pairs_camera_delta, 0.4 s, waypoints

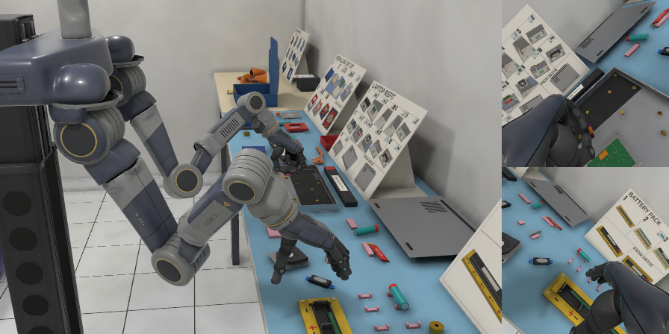R 102 190 919, 1 93 36, 96 -11 25, 96, tips 15 -12 123, 21 106 124, 4 106 125, -13 107 122, -28 104 102. L 113 22 1509, 0 94 35, -100 -2 6, 1, tips 17 -34 107, 19 -56 108, 6 -43 66, -10 -41 60, -22 -41 54. Base. Camera 620, 0 -93 -36

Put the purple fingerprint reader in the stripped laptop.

R: position x=+0 y=+0 z=+0 rotation rx=-0.1 ry=+0.0 rz=+0.0 | L: position x=-11 y=-34 z=+92 rotation rx=+0.3 ry=-5.7 rz=-2.1 grip=-1 thumb thumb_x=+0 thumb_y=-3 thumb_z=-2 index index_x=+0 index_y=+3 index_z=-1 middle middle_x=+0 middle_y=+0 middle_z=+1 ring ring_x=+0 ring_y=+0 ring_z=+0 little little_x=+1 little_y=+0 little_z=+1 | base forward=+0 left=+0 turn_left=+0.0
